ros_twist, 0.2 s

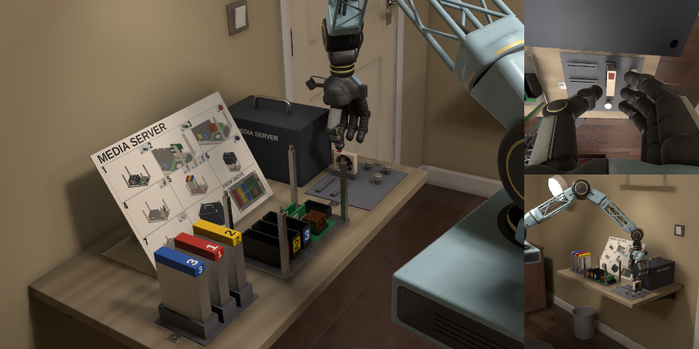R 751 -381 119, 1 -4 -100, 19 -98 4, 30, tips 0 -28 176, 30 29 178, 0 26 178, -30 25 178. Base. Camera -202 776 796, 66 -59 -46, -70 -71 -8

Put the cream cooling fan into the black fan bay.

twist: {linear: {x: -0.004, y: 0.001, z: -0.098}, angular: {x: 0.00, y: 0.00, z: -0.04}}
gripper: {position: 0.022}
thumb: {thumb_x: 0.000, thumb_y: 0.017, thumb_z: -0.005}
index: {index_x: 0.000, index_y: -0.005, index_z: -0.002}
middle: {middle_x: 0.000, middle_y: -0.013, middle_z: -0.002}
ring: {ring_x: 0.000, ring_y: -0.008, ring_z: -0.003}
cmd_vel: {linear: {x: 0.000, y: 0.000}, angular: {z: 0.00}}
